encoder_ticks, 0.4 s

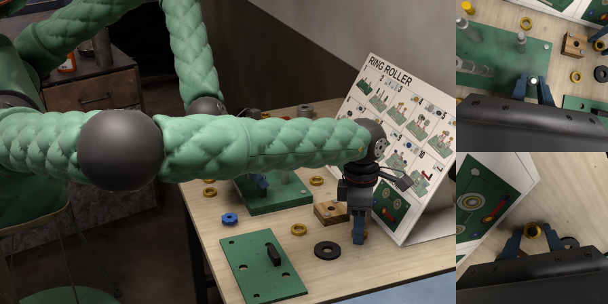R joints -46 117 32 97 106 -71 -126, 745 -583 13, 0 0 -100, -53 -84 0, 47. L joints 124 -16 -113 97 -92 65 112, 602 -390 66, 53 -2 -85, -3 -100 0, 21. Torso joints 455. Camera 254 -1399 700, 23 86 -46, 95 -30 -8
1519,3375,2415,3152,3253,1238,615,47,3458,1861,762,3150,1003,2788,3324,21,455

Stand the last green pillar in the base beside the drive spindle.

1519,3375,2416,3152,3254,1238,614,47,3452,1863,764,3151,995,2792,3326,0,456
